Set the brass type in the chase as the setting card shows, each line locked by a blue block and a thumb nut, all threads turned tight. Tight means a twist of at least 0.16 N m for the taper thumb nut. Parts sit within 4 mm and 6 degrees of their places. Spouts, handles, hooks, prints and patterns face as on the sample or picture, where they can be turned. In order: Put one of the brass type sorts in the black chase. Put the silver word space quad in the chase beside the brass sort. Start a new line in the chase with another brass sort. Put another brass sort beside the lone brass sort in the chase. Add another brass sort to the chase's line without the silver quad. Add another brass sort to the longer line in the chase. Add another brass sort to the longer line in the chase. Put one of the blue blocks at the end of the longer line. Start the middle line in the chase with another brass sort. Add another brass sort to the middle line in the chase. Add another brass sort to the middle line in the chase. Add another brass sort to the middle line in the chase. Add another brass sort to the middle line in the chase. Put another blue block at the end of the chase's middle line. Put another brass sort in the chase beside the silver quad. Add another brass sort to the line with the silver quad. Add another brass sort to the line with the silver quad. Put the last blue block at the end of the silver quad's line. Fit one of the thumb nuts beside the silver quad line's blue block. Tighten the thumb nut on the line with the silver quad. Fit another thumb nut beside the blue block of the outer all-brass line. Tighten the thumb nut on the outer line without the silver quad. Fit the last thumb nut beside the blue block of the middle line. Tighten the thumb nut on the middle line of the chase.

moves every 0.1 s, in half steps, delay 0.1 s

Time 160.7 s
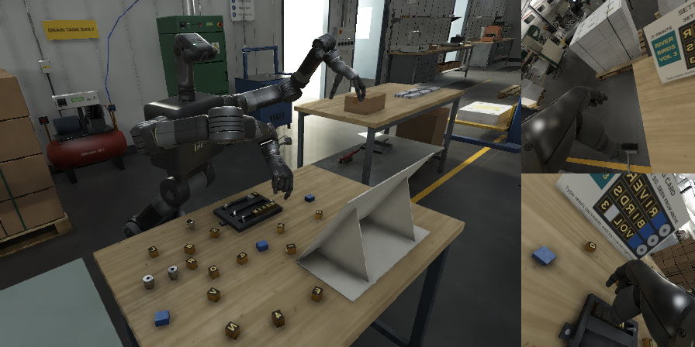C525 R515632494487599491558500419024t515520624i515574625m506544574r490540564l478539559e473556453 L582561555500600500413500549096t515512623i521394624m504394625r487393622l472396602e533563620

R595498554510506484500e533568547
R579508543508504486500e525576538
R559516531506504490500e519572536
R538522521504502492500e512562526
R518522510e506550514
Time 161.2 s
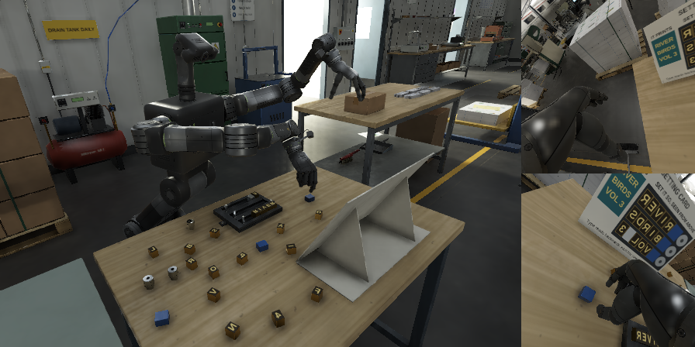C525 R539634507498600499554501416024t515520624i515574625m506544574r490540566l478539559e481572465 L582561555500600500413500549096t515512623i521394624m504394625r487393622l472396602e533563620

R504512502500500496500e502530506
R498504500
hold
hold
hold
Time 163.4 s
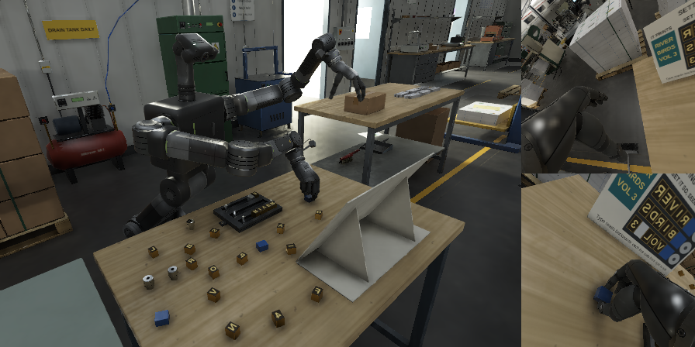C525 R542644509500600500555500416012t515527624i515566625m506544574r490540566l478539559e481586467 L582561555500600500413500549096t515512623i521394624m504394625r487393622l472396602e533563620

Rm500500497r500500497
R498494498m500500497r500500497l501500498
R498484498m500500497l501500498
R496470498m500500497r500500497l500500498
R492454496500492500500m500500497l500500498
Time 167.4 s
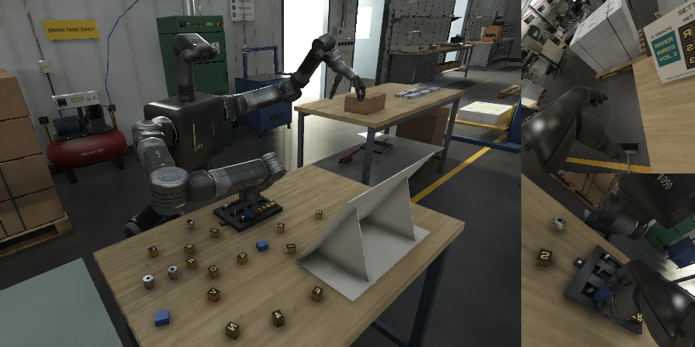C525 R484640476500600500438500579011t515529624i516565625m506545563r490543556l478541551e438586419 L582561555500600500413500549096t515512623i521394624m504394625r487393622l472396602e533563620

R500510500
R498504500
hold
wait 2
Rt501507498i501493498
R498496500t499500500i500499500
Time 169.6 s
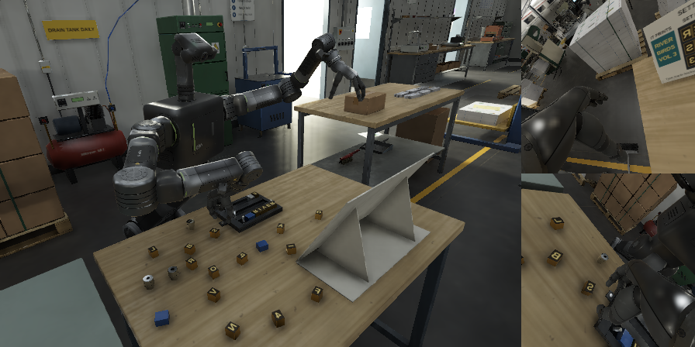C525 R459635459501600500412501547023t515520624i515574625m506543574r490541565l479540559e417581412 L582561555500600500413500549096t515512623i521394624m504394625r487393622l472396602e533563620

R478514486500490502500
R490510494
hold
hold
hold
hold
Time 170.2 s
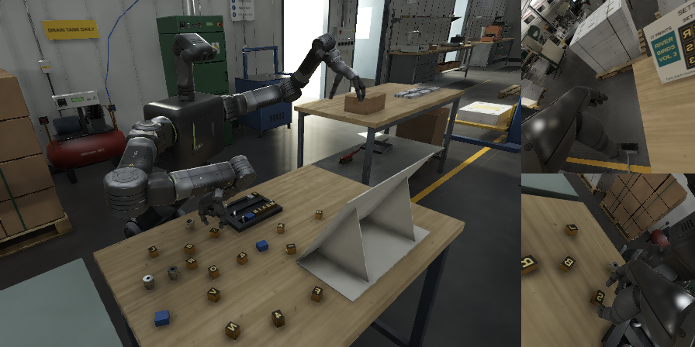C525 R456637457500600500410500543023t515520624i515574625m506543574r490540566l479540559e415582412 L582561555500600500413500549096t515512623i521394624m504394625r487393622l472396602e533563620

hold
R500498502
hold
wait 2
R498514500t500505500i499496500
R498528500498500498500
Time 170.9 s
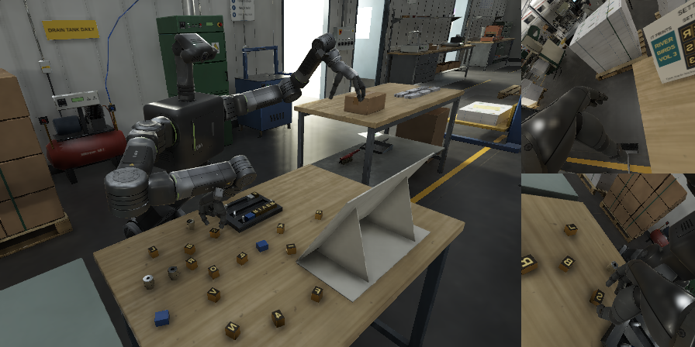C525 R456637457500600500410500543023t515520624i515574625m506543574r490540566l479540559e415582412 L582561555500600500413500549096t515512623i521394624m504394625r487393622l472396602e533563620

R498530500i500496500
R496524500t500504500i500495500
R498512500i500495500
R498502500500500500500t500503500i500495500
Rt500504500i500495500
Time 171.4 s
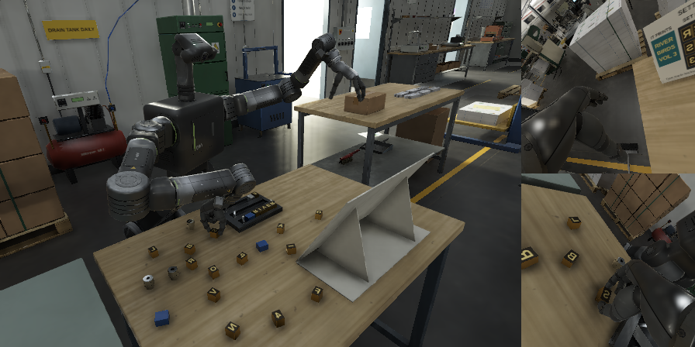C525 R456644457500600500410501543013t515527624i515566626m506543574r490540566l479540559e415585412 L582561555500600500413500549096t515512623i521394624m504394625r487393622l472396602e533563620

Rt500501500i500501500
Rt501504499i501495499m500500499
Rt501510497i502489497m500500497r500500497l500500498
Rt501513496i502485495
Ri502486496m500500497r500500497l501500497
Rt501514496i502486496m500500497r500500497
R498486502m500500497l501500498
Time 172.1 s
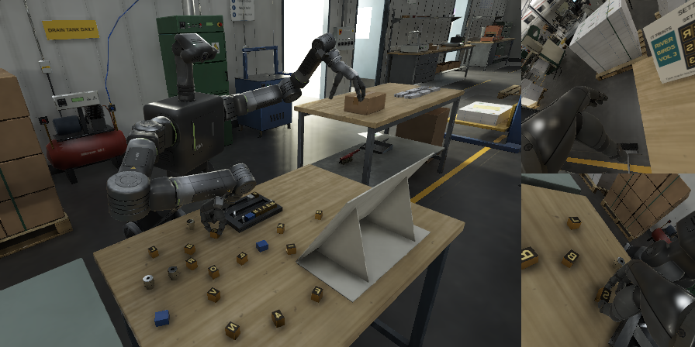C525 R456644457500600500410501543010t515528624i515564625m507543571r491540563l479540557e415585412 L582561555500600500413500549096t515512623i521394624m504394625r487393622l472396602e533563620

R500470502m500500497r500500497l500500498
R508454510500502500500
R518446522500506500500m500500497r499500497l500500498
R533450541500512500500e548480509
R549462559500516500500m500500497r500501498l500501498e564484513
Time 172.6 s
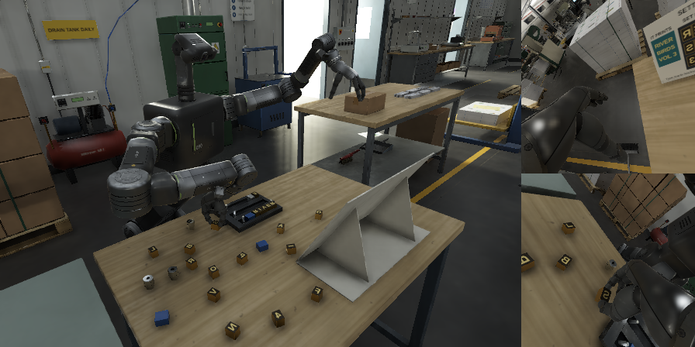C525 R458635459501600500410501544010t515529624i515564625m507544567r491540559l479540554e417582412 L582561555500600500413500549096t515512623i521394624m504394625r487393622l472396602e533563620

R565478575500520500500e584496524
R574490587502526500500e591504532
R578496593502528500500m500501498r499501499l500501499e593504540
R578498593500526500500e589506546
R576498591500526498500e583506550
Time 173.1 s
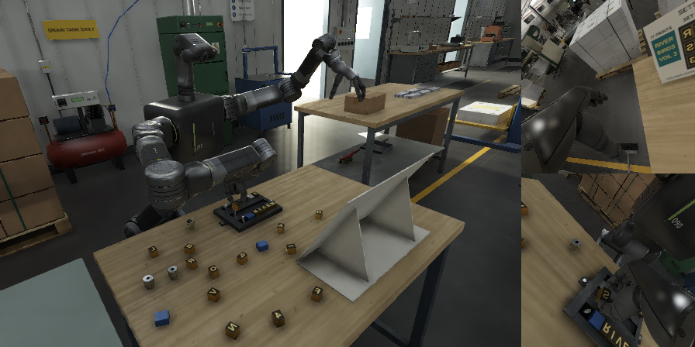C525 R476630479499600500421500561010t515529624i515564625m507544564r490541557l479541552e439581419 L582561555500600500413500549096t515512623i521394624m504394625r487393622l472396602e533563620

R572500587502524498500m500501500r500502499e573506549
R563504573502520498500e559508545
R549510557500518498500e545508539
R531518535500512498500e528510525
R516520518
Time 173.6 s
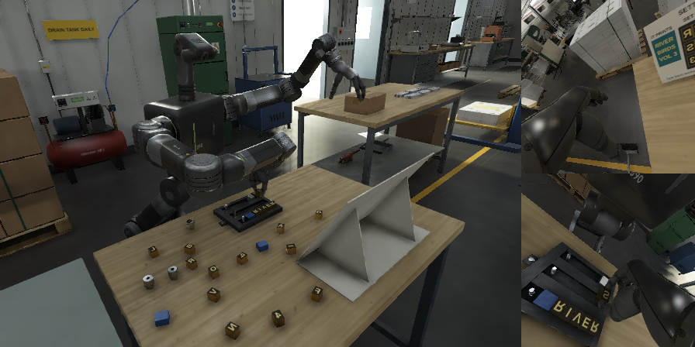C525 R494631500499600500435500576011t515529624i515564625m507545563r490543556l478542551e458582432 L582561555500600500413500549096t515512623i521394624m504394625r487393622l472396602e533563620

R504512506502502498500
hold
hold
hold
hold
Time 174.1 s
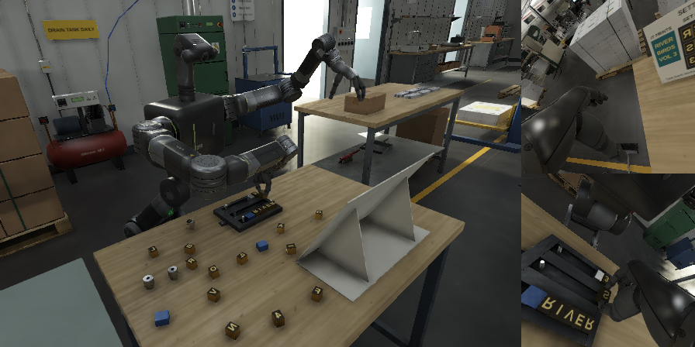C525 R496634503500600500437500578011t515529624i515564625m507545563r490543556l478542551e460584433 L582561555500600500413500549096t515512623i521394624m504394625r487393622l472396602e533563620

hold
hold
R496498498
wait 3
R498500500500498500500
R496504500
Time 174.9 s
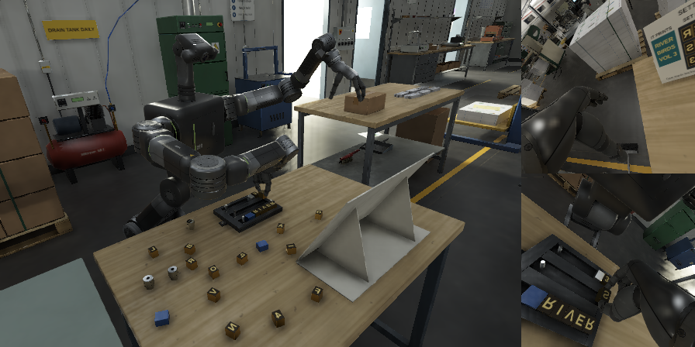C525 R496634503500600500437500578011t515529624i515564625m507545563r490543556l478542551e459584433 L582561555500600500413500549096t515512623i521394624m504394625r487393622l472396602e533563620

R496514498500498500500
R498522498
R500522500
R500518502
R500514502
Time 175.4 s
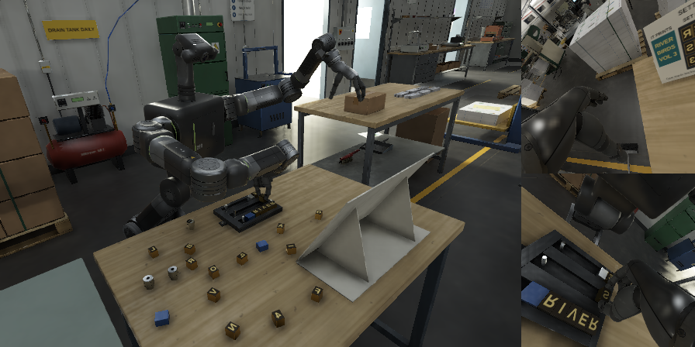C525 R496639503500600500436500577011t515529624i515564625m507545563r490543556l478542551e460587434 L582561555500600500413500549096t515512623i521394624m504394625r487393622l472396602e533563620

R498510500
hold
hold
hold
Rt501507498i501493498
Rt500499500i500499500
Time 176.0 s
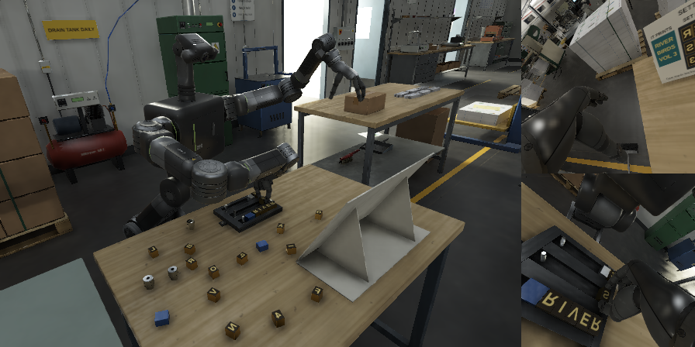C525 R497641503500600500436500577011t515529624i515564625m507545563r490543556l478542551e460588434 L582561555500600500413500549096t515512623i521394624m504394625r487393622l472396602e533563620

Ri500501500
Rt500499500i500502500
Rt500499500i500502500
R498494500t500498500i500503500
R498484500t500493500i500506500m500499504r500499504l500499502
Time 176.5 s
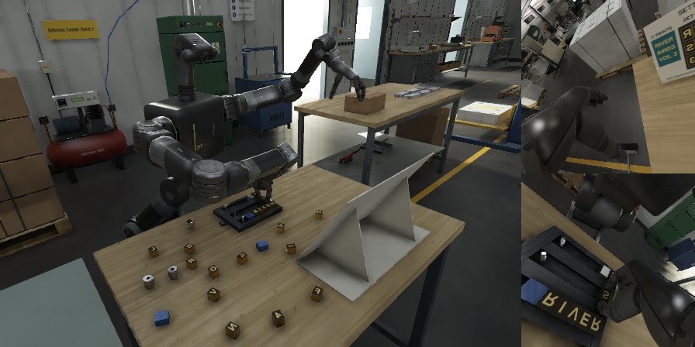C525 R497641503500600500436500577015t515526624i515567625m507545563r490543556l478542551e460588434 L582561555500600500413500549096t515512623i521394624m504394625r487393622l472396602e533563620

R502472498500502500500t500494500i500506500m500498507l501497503
R514462490500510500500m500498507r500497504l501498505e500474496
R532458481500522500500m499500506r500499505l500499503
R559472469500540498500m499500505r500499505l500500502
R581488457500556498500r500500504l500500502
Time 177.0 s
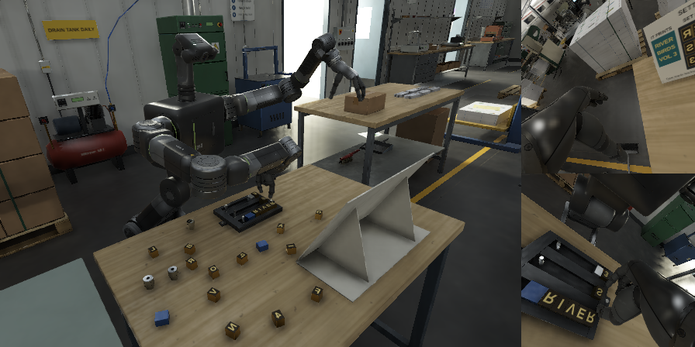C525 R500634501500600500442500582023t515520624i515574625m506543571r490540561l479539556e460584433 L582561555500600500413500549096t515512623i521394624m504394625r487393622l472396602e533563620

R597496448500566500500m500500502e498494498
R609498442500574500500r500500502l501500502e504488502
R611498442498576500500r500500501
R609500444498574498500l500500502
R593502452498564498500l500500501
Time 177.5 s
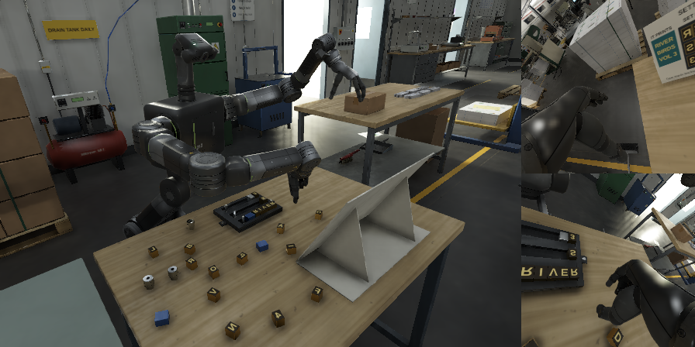C525 R527633487499600500501500600024t515520624i515574626m506543574r490540566l479539559e460582433 L582561555500600500413500549096t515512623i521394624m504394625r487393622l472396602e533563620

R575510459498552498500
R548518475498532498500
R526522486500518498500e508504510
R508514496500508498500
R500502498
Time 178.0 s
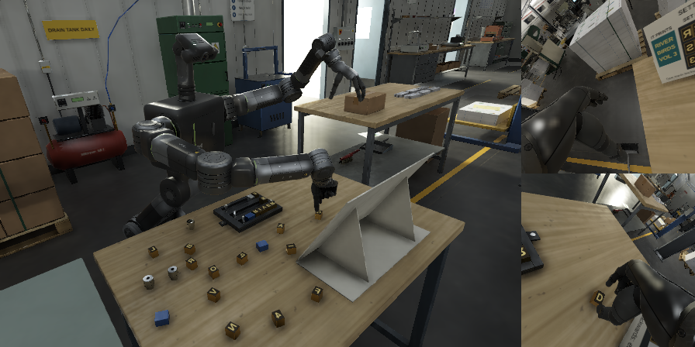C525 R545637478499600500541501591024t515520624i515574626m506543574r490540566l479539560e464583437 L582561555500600500413500549096t515512623i521394624m504394625r487393622l472396602e533563620

hold
hold
R496512500500500498500t500504500i499495500
R496526500
R496530500i500495500
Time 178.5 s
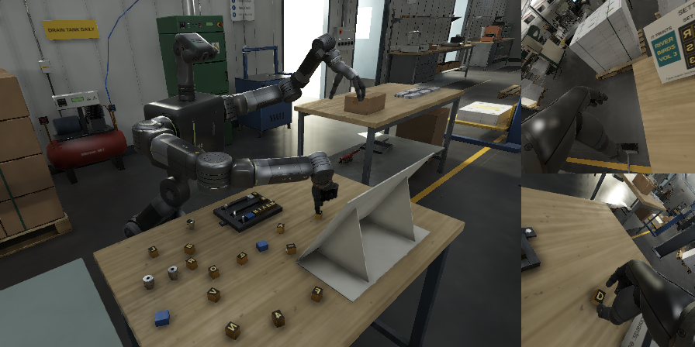C525 R545639478500600499541500591021t515522624i515572626m506543574r490540566l479539560e463583437 L582561555500600500413500549096t515512623i521394624m504394625r487393622l472396602e533563620

R498524500t500503501i500494500
R498512500t500503501i500494500
Rt500504500i500494500
Rt500506500i500499500
Rt500503499i500497499
Rt500507498i501492498m500500499r500500499l500500499
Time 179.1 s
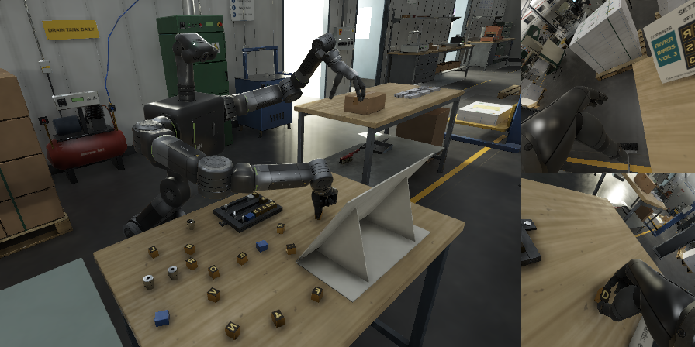C525 R545644478500600500541500591012t515527625i515566626m506543574r490540566l479539560e463587438 L582561555500600500413500549096t515512623i521394624m504394625r487393622l472396602e533563620

Rt501511497i502486496m500500497r500500497l501500497
Rt501515496i502484495
Rm500500497r500500497l501501497
Rm500500497r500500497l501500497
Rm500500497r500500497l500500498
Rm500500497r500500497l500500498
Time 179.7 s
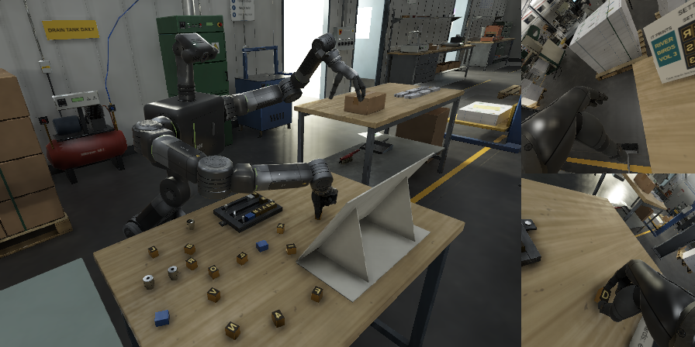C525 R545644478500600500541500591011t515527624i515563625m506544570r490540562l479540555e463587438 L582561555500600500413500549096t515512623i521394624m504394625r487393622l472396602e533563620

R498496500
Rt502515496m500500497r500501497l500501498
hold
Rm500500497l500501498
Rm500500497r499501499
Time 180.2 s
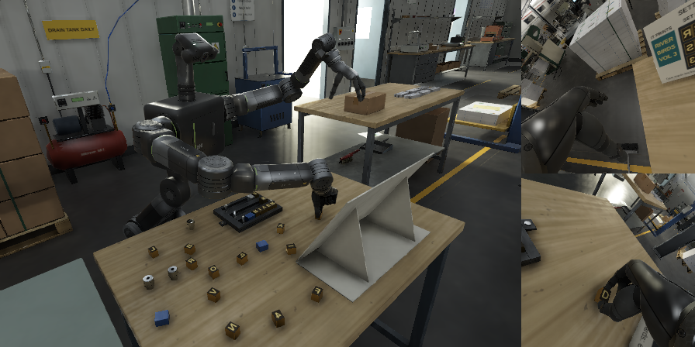C525 R545644478500600500541500591011t515528624i515563625m506544566r490541558l479540552e463587438 L582561555500600500413500549096t515512623i521394624m504394625r487393622l472396602e533563620

R496490500
R496478500m500501499r500501499l500501499
R492462500500496498500
R482450506500490498500
R466448513500480500500r499501499
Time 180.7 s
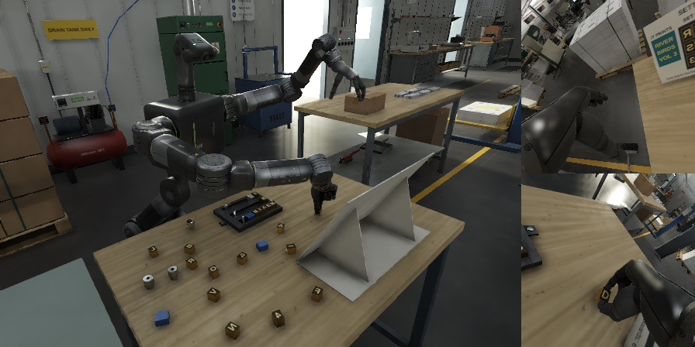C525 R544638478501600499539500592011t515528624i515563625m506545563r490542556l478542551e463585437 L582561555500600500413500549096t515512623i521394624m504394625r487393622l472396602e533563620

R444454521502468502500e486478484
R421468529502456500500e482486480
R403484536500444500500e478498480
R391494542500436502500e482506486
R389498542500434502500e484506488
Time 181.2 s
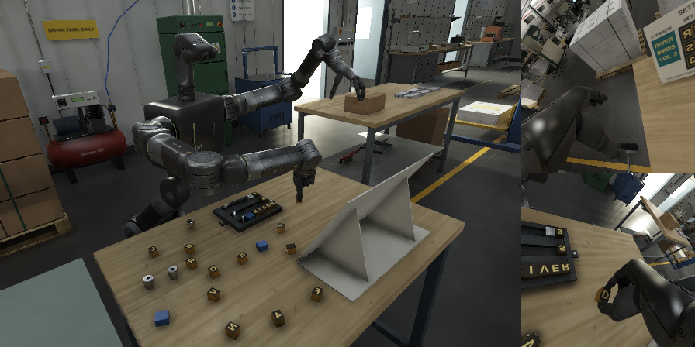C525 R525630486501600500502500600011t515528624i515563625m506545563r489543556l478542551e458581432 L582561555500600500413500549096t515512623i521394624m504394625r487393622l472396602e533563620

R389498542502436502500e490506492
R391500542502436502500e494506496
R403502538500442502500e500506500
R421508531500454502500e502508502
R444514521500468502500
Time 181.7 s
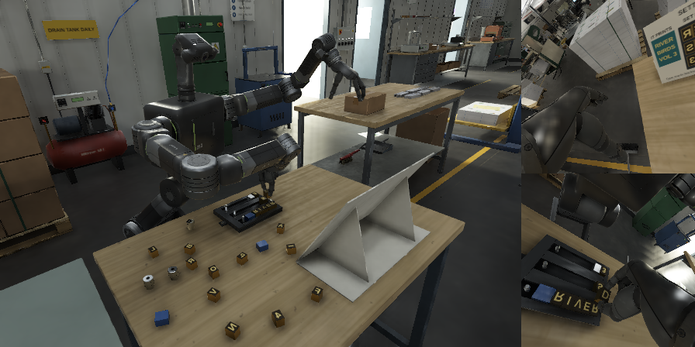C525 R498631497500600500448500585011t515528624i515563625m506545563r489543556l478542551e455582429 L582561555500600500413500549096t515512623i521394624m504394625r487393622l472396602e533563620

R466516511500480500500
R482514506502490500500
R492506502
R496500500500500502500
hold
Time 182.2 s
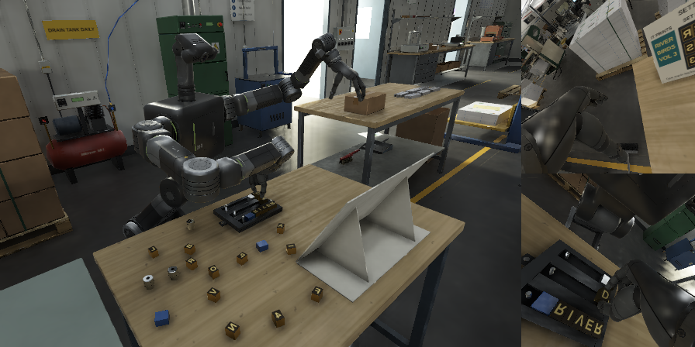C525 R492634499500600501437499578011t515528624i515563625m506545563r489543556l478542551e455584430 L582561555500600500413500549096t515512623i521394624m504394625r487393622l472396602e533563620

R498498500
hold
hold
R498500500
hold
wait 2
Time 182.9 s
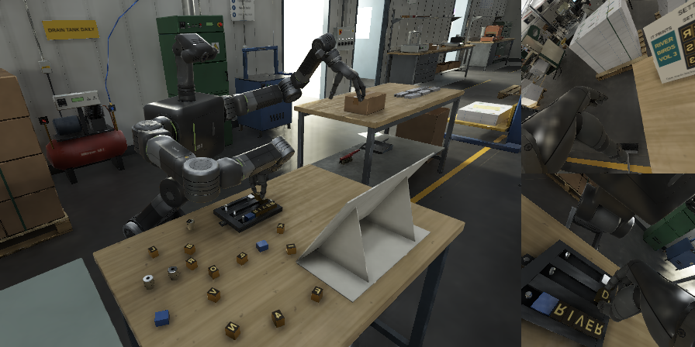C525 R492634500499600500437499578011t515528624i515563625m506545563r489543556l478542551e456584430 L582561555500600500413500549096t515512623i521394624m504394625r487393622l472396602e533563620

R498502500500498498500
R498506500
R498514500500498500500
R500522500
R500522502
R498518502
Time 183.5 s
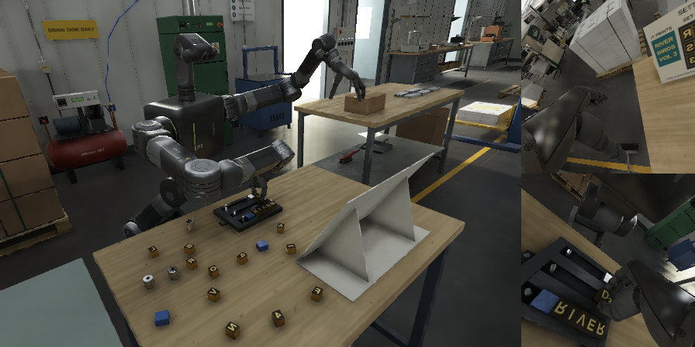C525 R493638500500600500436500577011t515528624i515563625m506545563r489543556l478542551e456586430 L582561555500600500413500549096t515512623i521394624m504394625r487393622l472396602e533563620

R498512500
R498510498
R498504500
hold
hold
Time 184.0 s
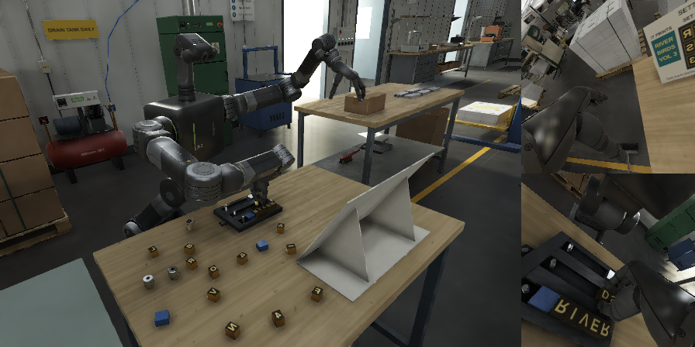C525 R493642500500600500436500577011t515528624i515563625m506545563r489543556l478542551e456589431 L582561555500600500413500549096t515512623i521394624m504394625r487393622l472396602e533563620

R498498498
Rt501511497i502489497
Rt500504499i500496499
R498496498t500499500i500501500
Rt500499500i500501500
R498496500t500498500i500501500
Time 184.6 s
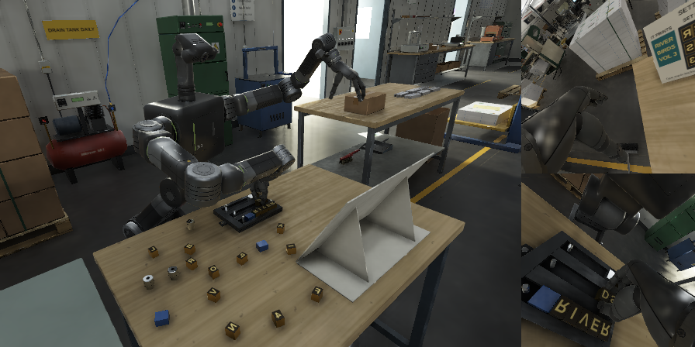C525 R493641500500600500436499577013t515527624i515565626m506545563r489543556l478542551e456588431 L582561555500600500413500549096t515512623i521394624m504394625r487393622l472396602e533563620

Rt500497500i500501500
R498496500t500494500i500506500m500500502r500499501l500499501
R498488500t500494500i500508500m500499505r501497503
R498478500t500496500m500500506r500498506l500499504
R498464500m500500506e502476498
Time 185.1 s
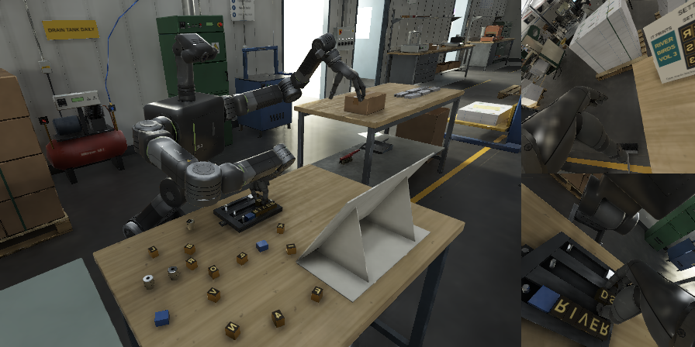C525 R493640500500600500436500577021t515521624i515571626m506544565r490541557l478541551e456588431 L582561555500600500413500549096t515512623i521394624m504394625r487393622l472396602e533563620

R498450498m500500506r500500503l501499506
R496444500r500500502
R496446500i500499500r500500502l501499504
R498456498m500500501r500500502
R498468498r500500502
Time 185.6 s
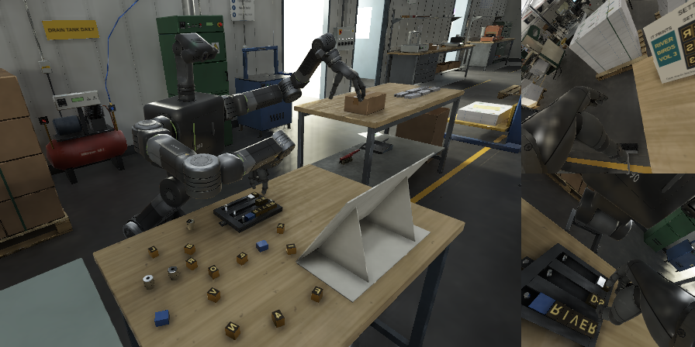C525 R493628500500600500436500577024t515520624i515574626m506544573r490540563l479539558e457582430 L582561555500600500413500549096t515512623i521394624m504394625r487393622l472396602e533563620

R498484500m500500501r500500502
R498494500
hold
hold
B496499500
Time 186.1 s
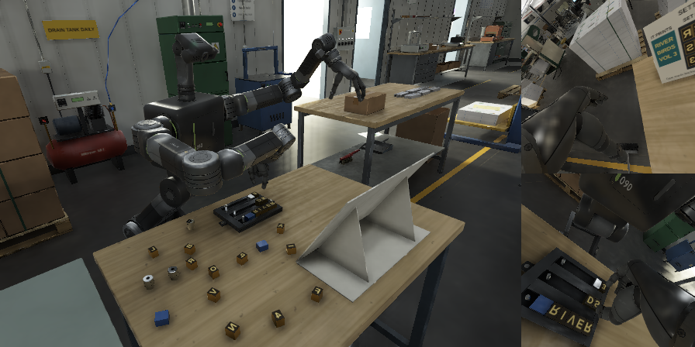C525 R493624500500600500436500577024t515519624i515574626m506544574r490540566l479539559e457580430 L582561555500600500413500549096t515512623i521394624m504394625r487393622l472396602e533563620

B486496500
B471491499
B458487499
B449484499
B446483499
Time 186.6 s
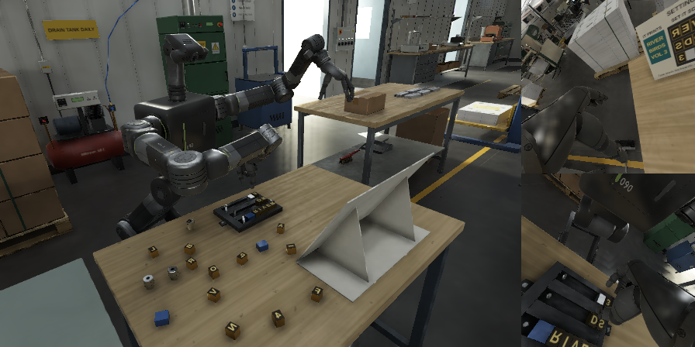C525 R479624503500600500437499577024t515519624i515574626m506544574r490540566l479539559e445580432 L568561558500600500413500549096t515512623i521394624m504394625r487393622l472396602e522563623

B448484498
R506502498500500500500 B456486499
B467490499
B481494500
hold
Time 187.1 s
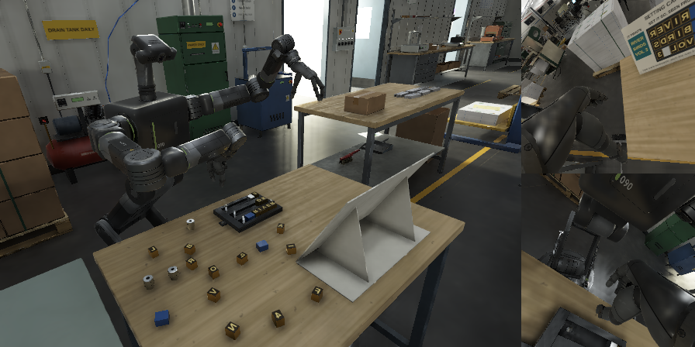C525 R453624508501600500437500578024t515519624i515574626m506544574r490540566l479539559e419580438 L542560562501600500413501549096t515512623i521394624m504394625r487393622l472396602e496563627

hold
hold
hold
hold
hold
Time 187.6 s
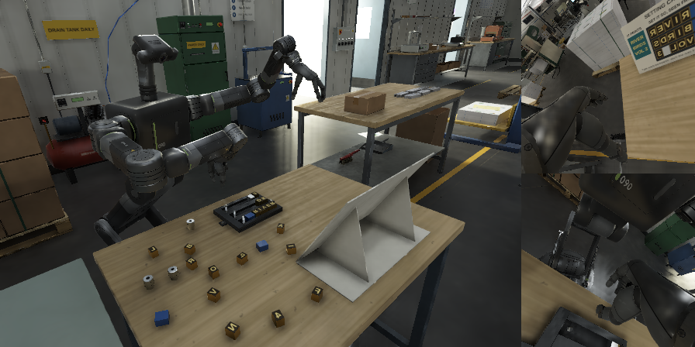C525 R455625508500600500437500577024t515519624i515574626m506544574r490540566l479539559e417580438 L544561562500600500413500549096t515512623i521394624m504394625r487393622l472396602e495563627

hold
hold
hold
hold
R494498488
